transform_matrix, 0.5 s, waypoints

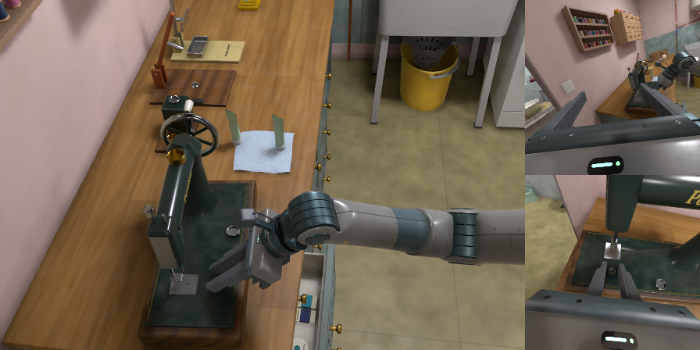R 738 -222 74, 69 16 -70, 23 -97 0, 28. L 642 135 314, 68 -73 -7, -73 -66 -16, 128. Camera 415 252 934, 27 -63 -73, -95 -31 -8
right matrix: 0.684 0.227 0.693 0.738 0.157 -0.974 0.164 -0.222 0.713 -0.004 -0.702 0.074; gripper: 0.028
left matrix: -0.072 -0.734 0.676 0.642 -0.163 -0.660 -0.734 0.135 0.984 -0.163 -0.072 0.314; gripper: 0.128

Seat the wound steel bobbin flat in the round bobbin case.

right matrix: 0.685 0.223 0.693 0.736 0.153 -0.975 0.162 -0.228 0.712 -0.005 -0.702 0.094; gripper: 0.037
left matrix: -0.073 -0.734 0.676 0.642 -0.163 -0.660 -0.734 0.134 0.984 -0.163 -0.071 0.314
